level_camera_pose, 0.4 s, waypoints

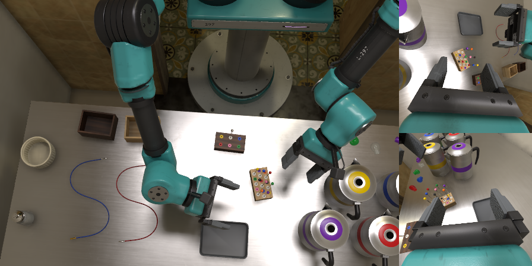R 66 1080 108, 90 34 -26, -25 -7 -96, 94. L 244 1045 198, -53 68 -51, -85 -37 39, 70. Camera 1230, -1 96 27, 100 1 0
R516770277590534474475493404094 L561761300447568449415463539070

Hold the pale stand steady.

R528792294593534514515500401094 L554765301440563451421463549070
